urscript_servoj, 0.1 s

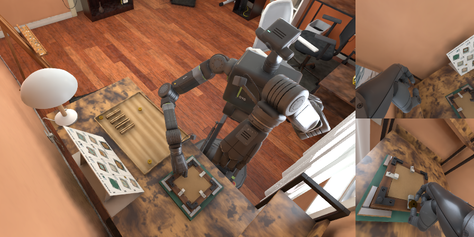R joints 37 38 -48 100 59 -61 -14, 460 -127 58, 0 0 -100, 57 82 0, 10, tips 17 29 106, 19 64 108, 7 44 65, -10 42 58, -22 41 52. L joints 121 -1 -56 33 65 -98 18, 581 33 621, 0 0 -100, -97 25 0, 6, tips 17 -32 106, 18 -62 108, 6 -43 74, -10 -41 66, -22 -39 59. Torso joints 320. Base. Camera 893 35 1145, -53 -27 -81, -56 82 8
servoj([0.6374, 0.6694, -0.8352, 1.7373, 1.0356, -1.0609, -0.2520]) # right
rq_move(229) # right
set_thumb([0.017, 0.029, 0.106]) # right
set_index([0.019, 0.064, 0.108]) # right
set_middle([0.007, 0.044, 0.065]) # right
set_ring([-0.010, 0.042, 0.058]) # right
set_little([-0.022, 0.041, 0.052]) # right
servoj([2.1152, -0.0152, -0.9733, 0.5746, 1.1298, -1.7132, 0.3121]) # left
rq_move(240) # left
set_thumb([0.017, -0.032, 0.106]) # left
set_index([0.018, -0.062, 0.108]) # left
set_middle([0.006, -0.043, 0.074]) # left
set_ring([-0.010, -0.041, 0.066]) # left
set_little([-0.022, -0.039, 0.059]) # left
set_torso([0.320])
set_base([0.000, 0.000, 0.0000])

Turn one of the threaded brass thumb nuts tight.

servoj([0.5063, 0.5988, -0.7594, 1.8823, 0.5521, -1.1837, 0.3683]) # right
rq_move(255) # right
set_thumb([0.019, 0.039, 0.102]) # right
set_index([0.021, 0.051, 0.102]) # right
set_middle([0.007, 0.044, 0.064]) # right
set_ring([-0.011, 0.042, 0.057]) # right
set_little([-0.021, 0.041, 0.052]) # right
servoj([2.1162, -0.0154, -0.9734, 0.5712, 1.1296, -1.7122, 0.3098]) # left
set_thumb([0.017, -0.032, 0.107]) # left
set_index([0.017, -0.062, 0.108]) # left
set_little([-0.021, -0.039, 0.059]) # left
set_base([0.000, 0.000, 0.0002])
